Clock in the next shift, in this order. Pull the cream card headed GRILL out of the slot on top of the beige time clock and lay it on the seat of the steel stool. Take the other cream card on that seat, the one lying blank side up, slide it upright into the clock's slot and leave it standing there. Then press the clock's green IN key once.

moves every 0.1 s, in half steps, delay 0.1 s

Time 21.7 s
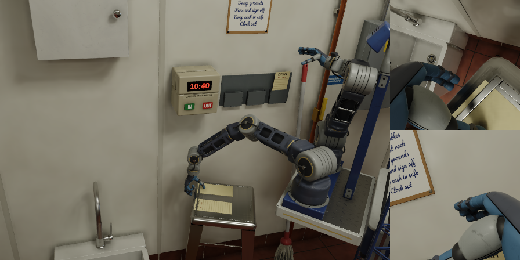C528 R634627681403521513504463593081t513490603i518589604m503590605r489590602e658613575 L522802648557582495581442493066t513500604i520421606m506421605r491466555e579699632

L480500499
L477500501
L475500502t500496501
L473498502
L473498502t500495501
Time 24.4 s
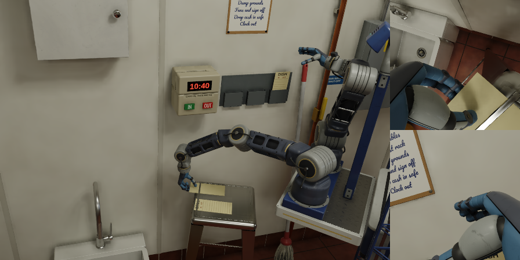C528 R634627681403521513504463593081t513490603i518589604m503590605r489590602e658613575 L515798649569572494571430493017t513477604i520448604m505448604r491466555e568706621

Lt501488497i499503499m500503499r500500499
Lt499509504i501492502m501492503r500500501
Lt499504503i501499502m500500502
Lt499508502i501501501m500502501
Li500505500m500504500
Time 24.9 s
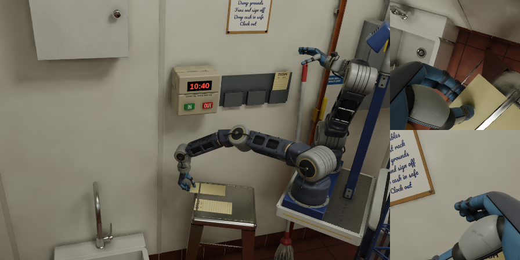C528 R634627681403521513504463593081t513490603i518589604m503590605r489590602e658613575 L515798649569572494572430493013t513474605i520448606m505448605r491466555e568706621

Li500506500m500505500
Li500505500m500504500
Li500506500m500505500
Lt500499500i499503500m500501500
Lt501494499i499503499m500501499
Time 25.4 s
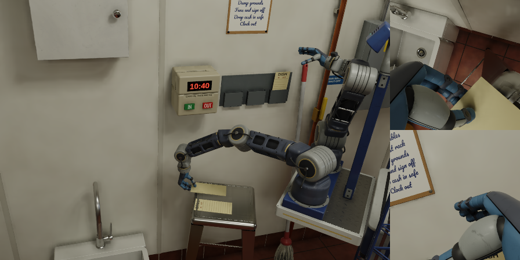C528 R634627681403521513504463593081t513490603i518589604m503590605r489590602e658613575 L515798649569572494572430493008t512476604i521456606m505456605r491466555e568706621

Lt500495500m500503500
Lt500498500i500503499m500501500
Lt501494498i500504498m500502499r500500499
L502498499t501489497i499506498m500503498r500500497
Lt501487496
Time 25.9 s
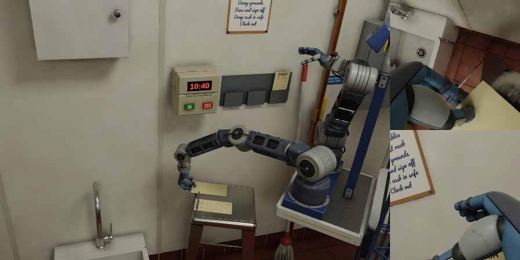C528 R634627681403521513504463593081t513490603i518589604m503590605r489590602e658613575 L515798649569572494571430493004t512475604i520460605m505458604r491466555e568706621

Lt501487496m499504498
Li498505498r500500498
Li498506498r500500498
hold
L502496499t502489497r500500498
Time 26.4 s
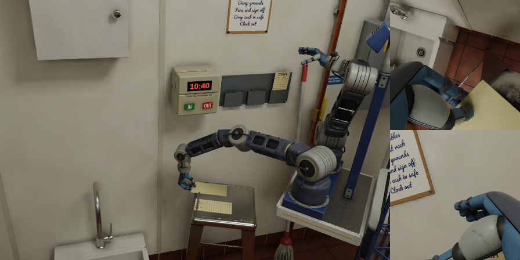C528 R634627681403521513504463593081t513490603i518589604m503590605r489590602e658613575 L516798649569572494571430493002t512474604i520459605m504459604r491466551e568706621

L506476498
L510452498
L513436495r500499498e527442528
L518432486
L526426470
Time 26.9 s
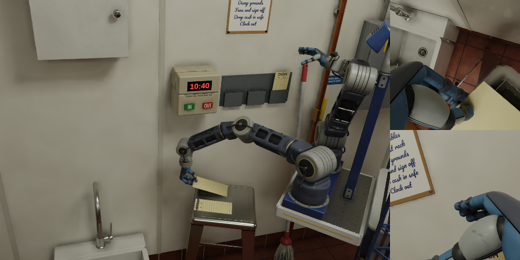C528 R634627681403521513504463593081t513490603i518589604m503590605r489590602e658613575 L518787648569572494572430493000t512473604i520461604m504459603r491465548e571698626

L537420454t501488497m500503499r500499499
L543418446
L543420441
L537432448m500504499
L529448460e525450498
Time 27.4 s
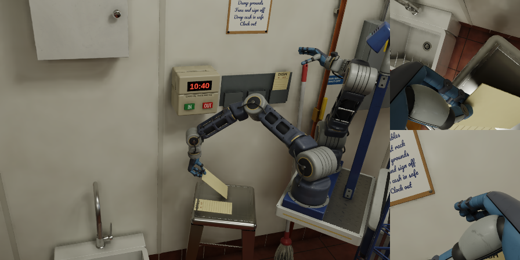C528 R634627681403521513504463593081t513490603i518589604m503590605r489590602e658613575 L528766635569572494572431493000t512471604i520463604m504460604r491464547e581671630

L517470478
hold
hold
L502498499
L502496499
L500472500506506504500
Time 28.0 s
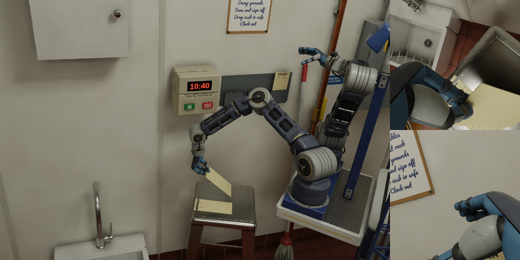C528 R634627681403521513504463593081t513490603i518589604m503590605r489590602e658614575 L531761631569572494572430493000t512471604i520463604m505461604r491464547e584664629

L501438502515514509500
L502406504521520515500
L502384504525524520500t501489496i499502499m500504497e535402460
L502372504527526519500e540402451
L501372502525526520500e539406443
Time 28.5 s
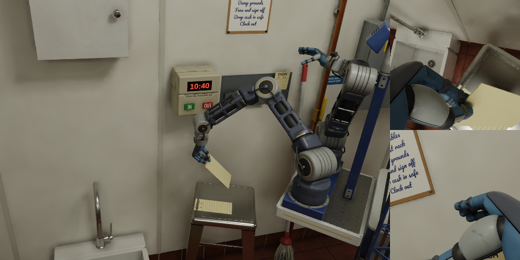C528 R634627681403521513504463593081t513490603i518589604m503590605r489590602e658614575 L530742632560580496576441473000t512471604i519463604m505461604r491464547e590646623

L501372502524526522500e539412437
L500372500524524522500e540420434
L500372500522522523500e541430431
L500374500521522526500e541438431
L500374500521522526500e538446430
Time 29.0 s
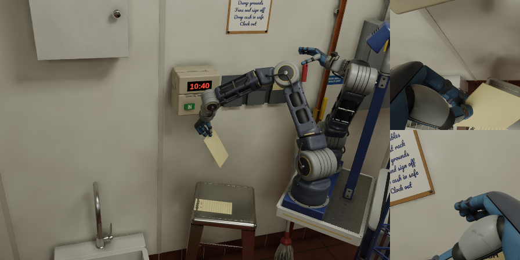C528 R634627681403521513504463593081t513490603i518589604m503590605r489590602e658614575 L529707633541591504576468444000t512471604i519463604m505461603r491464547e601623605

L500372500519520525500e537452431
L501372497517518525500e535460432
L500372496518518527500e533466432
L500374496518516527500e530472436
L502374495516516528500e525478440
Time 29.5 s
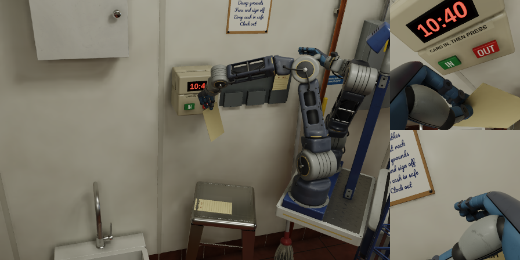C528 R634627681403521513504463593081t513490603i518589604m503590605r489590602e658614575 L528672633518597515568498427000t512471604i519463604m505461603r491464547e612610586

L501374493514516529500e523482445
L501374491516514528500e519486451
L503376492514512529500
L505376491513510527500
L503374490514510529500
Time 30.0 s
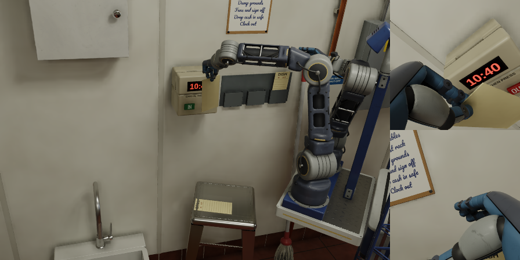C528 R634627681403521513504463593081t513490603i518589604m503590605r489590602e658614575 L527637632494596528554526420000t512471604i519463604m505461603r491464547e618605571

L501376491512510530500
L495394515510510524500
L489416546508508520500t500488496i500501499
L480450573505504513500
L477480585
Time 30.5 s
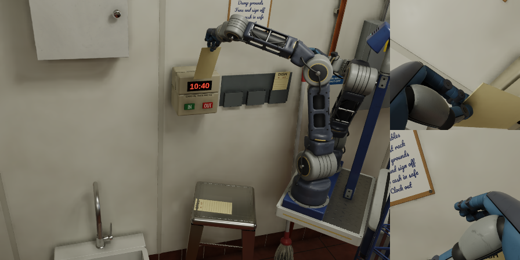C528 R634627681403521513504463593081t513490603i518589604m503590605r489590602e658614575 L525607636475589539537546419000t512471604i519463604m505461603r491464547e616606572

L477498581
L481502570
L486506555e471526546
L490510545
L496506528
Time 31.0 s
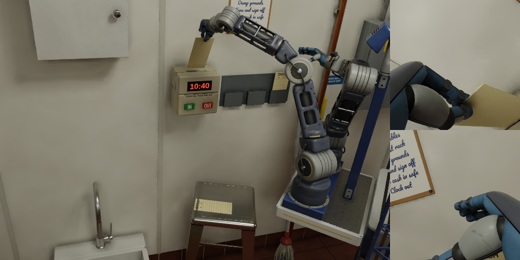C528 R634627681403521513504463593081t513490603i518589604m503590605r489590602e658614575 L518605656473588539536547419000t512471604i520463604m505461603r491464547e605613589

L499500507
hold
hold
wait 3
L505496496
hold
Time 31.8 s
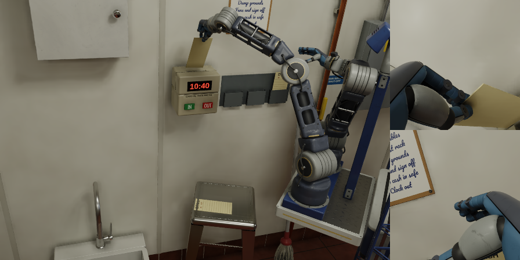C528 R634627681403521513504463593081t513490603i518589604m503590605r489590602e658614575 L517606660473588539536547420000t512471604i520463604m505461603r491464547e603615592

hold
hold
L502508504500500496500
L499518509499502492500
L500522511500502494500
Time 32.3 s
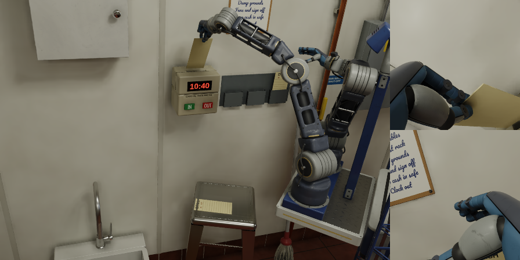C528 R634627681403521513504463593081t513490603i518589604m503590605r489590602e658614575 L518608660475588539537546419000t512471604i520463604m505461603r491464547e603615592

L500520511498502496500
L500518515
L495518519497500499500
L494518528497500499500
L493520535497500499500
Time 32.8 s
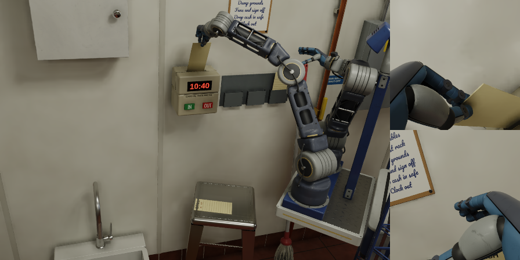C528 R634627681403521513504463593081t513490603i518589604m503590605r489590602e658614575 L516614665478590538538544418000t512471604i520463604m505461603r491464547e601617594

L493526535
L491532532
L494534526
L496538523
L499538518t502488496m499505497
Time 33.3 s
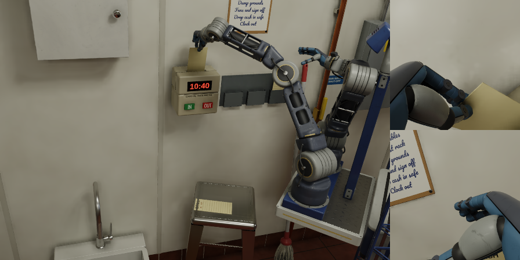C528 R634627681403521513504463593081t513490603i518589604m503590605r489590602e658614575 L513623674479590537538543418000t512471604i520463604m505460604r491464547e597622600

L500534515
L499520507
hold
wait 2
L504496498t501494498m500503498
L504494498t500501500i500499500m500501500
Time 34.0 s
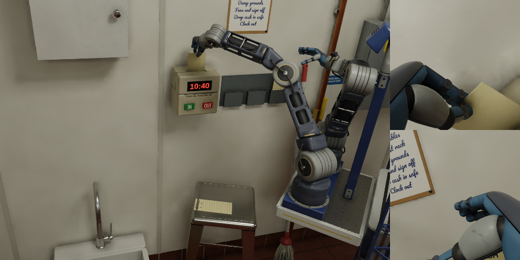C528 R634627681403521513504463593081t513490603i518589604m503590605r489590602e658614575 L513629677479590537538543418000t512471604i520462604m504460604r491464547e598622602

L503492497t500502500i500498501m500498500
L502488495t500503500i501496501m500495500
L503472492t500509500i501486502m500486501r500501502
L507460484t501516500i501477501m500481501r500501504
L510466457505500502500t501510500i500479500m500484501r500501504e521478478
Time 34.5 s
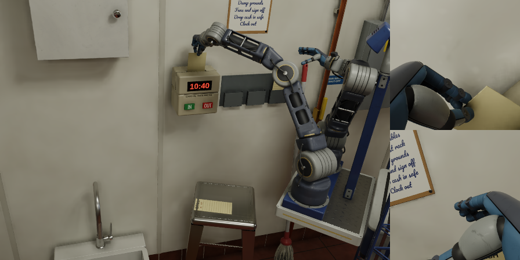C528 R634627681403521513504463593081t513490603i518589604m503590605r489590602e658614575 L513626676479590537538543418007t512476604i520458605m504454604r491464547e597622601

L514480429513500505500t501503500r500501505
L519496404518500508500m501496500r500501504
L520514390518500508500r500501504
L515550405521500509500
L508590430524500512500r500500501
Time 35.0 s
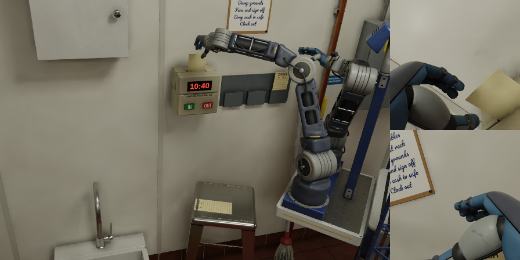C528 R634627681403521513504463593081t513490603i518589604m503590605r489590602e658614575 L516622656474584548535554424034t513485604i520438605m505438605r491466554e610610584

L501614454524500512500
L496622474523500510500e485508517
L493624483523500510500
L494622485522500511500
L492622481522498511500
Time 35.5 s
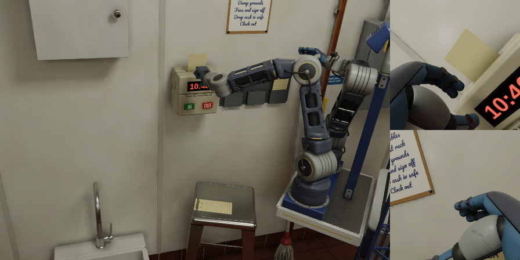C528 R634627681403521513504463593081t513490603i518589604m503590605r489590602e658614575 L516652646467568566529574439034t513485604i520437605m505438605r491466555e609609580

L491622482523498510500
L491620484523500510500
L493614488522500511500
L492586507516500508500
L490552532510500504500
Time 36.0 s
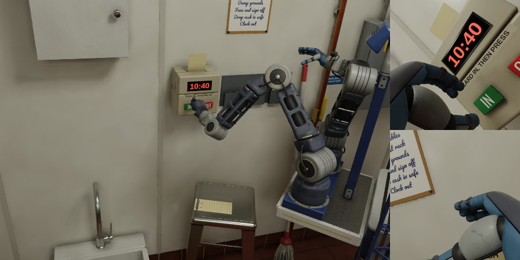C528 R634627681403521513504463593081t513490603i518589604m503590605r489590602e658614575 L513686642460549578522587457034t513485604i520437605m505438605r491466555e588625598

L488522544
L490504543
L492496533
L495498524
L497498519
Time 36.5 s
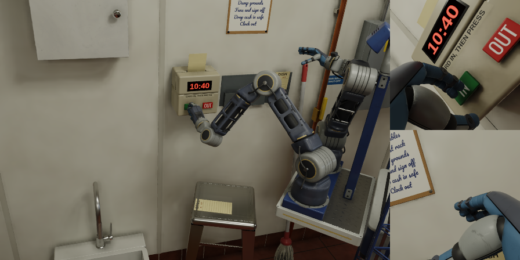C528 R634627681403521513504463593081t513490603i518589604m503590605r489590602e658614575 L509693652460544580520590461034t513485604i520437605m505438605r491466555e582634605

L498496516
L498496512
L501500508
Li500494501
Li500493501
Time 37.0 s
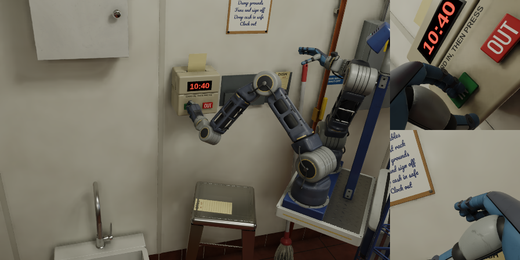C528 R634627681403521513504463593081t513490603i518589604m503590605r489590602e658614575 L508692654459544580520590461032t513485604i520442604m505438605r491466555e582634605

L502502504t500504500i500487501m500495500
L504502479496500500500t500513500i500476500m500486500e502496499
L507502448490500497500i500473499e504488488
L509500416486500497500i500479498m500492500
L510502397485500495500i500496500
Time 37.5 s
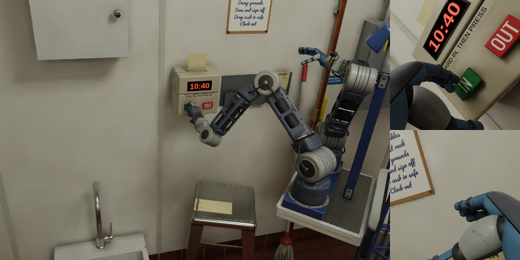C528 R634627681403521513504463593081t513490603i518589604m503590605r489590602e658614575 L509693647460548578521588457061t513495604i520418604m505425605r491466555e583633604

L512502391484500493500i500507501
L511504396482500494500i500510501
L510502414486500497500i500507501
L508502436490500497500
L505500465
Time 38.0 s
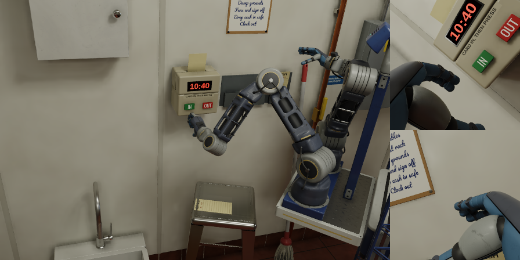C528 R634627681403521513504463593081t513490603i518589604m503590605r489590602e658614575 L512695620462560570525580445061t513498604i520424605m505424605r491466555e582627594

L504498488
hold
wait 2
L502498499
L500498500
hold
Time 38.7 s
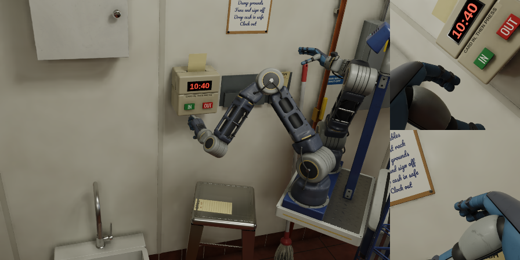C528 R634627681403521513504463593081t513490603i518589604m503590605r489590602e658614575 L512695617462561570525579444061t513498604i520424605m505424605r491466555e581627593

hold
hold
hold
L503498501
hold
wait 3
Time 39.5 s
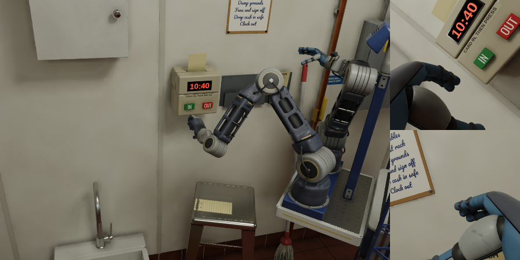C528 R634627681403521513504463593081t513490603i518589604m503590605r489590602e658614575 L512695618462561570525579444061t513498604i520424605m505424605r491466555e581627593

hold
hold
hold
hold
hold
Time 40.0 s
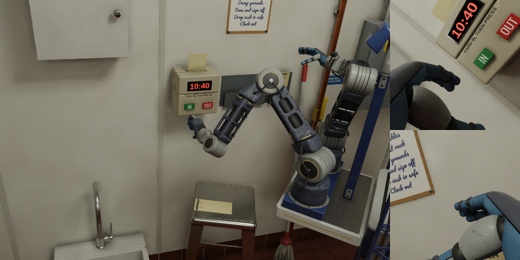C528 R634627681403521513504463593081t513490603i518589604m503590605r489590602e658614575 L512695618462561570525579444061t513498604i520424605m505424605r491466555e581627593

done
